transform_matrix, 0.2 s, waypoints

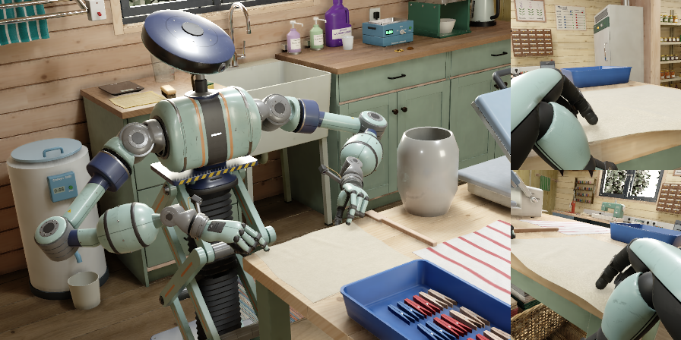R 472 -91 -5, 16 60 -78, 84 33 42, 44, tips 15 6 125, 15 87 125, 6 44 74, -10 41 66. L 492 172 3, 37 -65 -67, -86 4 -51, 31, tips 15 -14 124, 15 -78 125, 6 -43 74, -10 -40 66. Camera 1871 -828 788, -83 45 -34, 50 87 -7
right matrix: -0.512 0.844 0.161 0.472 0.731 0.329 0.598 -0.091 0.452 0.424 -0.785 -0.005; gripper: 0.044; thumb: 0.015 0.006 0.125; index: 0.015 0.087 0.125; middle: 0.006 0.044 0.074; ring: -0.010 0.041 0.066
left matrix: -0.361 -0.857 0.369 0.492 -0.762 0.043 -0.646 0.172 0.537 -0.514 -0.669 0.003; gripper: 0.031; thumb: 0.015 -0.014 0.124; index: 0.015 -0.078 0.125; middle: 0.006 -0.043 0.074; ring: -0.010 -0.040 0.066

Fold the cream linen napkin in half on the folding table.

right matrix: -0.501 0.850 0.161 0.472 0.735 0.319 0.598 -0.092 0.458 0.418 -0.785 -0.010; gripper: 0.030; index: 0.015 0.079 0.125; middle: 0.007 0.043 0.074; ring: -0.010 0.040 0.067
left matrix: -0.362 -0.856 0.370 0.496 -0.762 0.044 -0.646 0.172 0.536 -0.516 -0.668 -0.003; gripper: 0.032; middle: 0.006 -0.043 0.075
